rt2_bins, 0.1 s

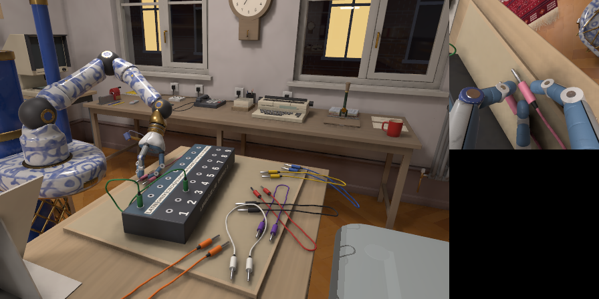R 417 110 30, 18 -65 -74, -19 72 -67, 24, tips 0 -21 146, 18 8 146, -18 9 146. Base. Camera 1095 -556 478, -45 82 -36, 87 49 1

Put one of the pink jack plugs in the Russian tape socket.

0 128 128 128 128 128 128 209 128 128 128 128 129 129 128 129 128 128 128 128
